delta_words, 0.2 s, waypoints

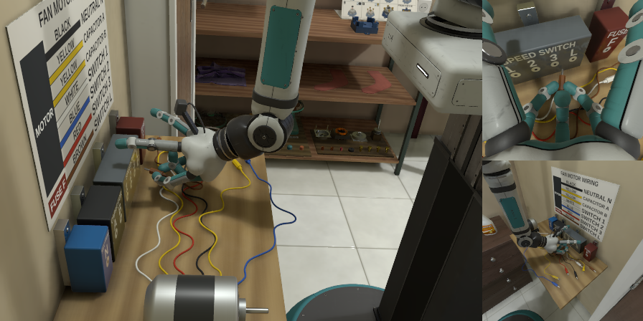R -126 506 750, -79 56 24, 60 67 43, 83, tips 0 -119 127, 112 -36 129, 6 6 141, 12 -17 93, -13 -5 145. Base. Camera 556, 4 53 85, 100 -7 0

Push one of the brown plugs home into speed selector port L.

R up 13 away 10 ccw 3 close 15t500500500i500500500m492494494r500500500l510505494 B500500500
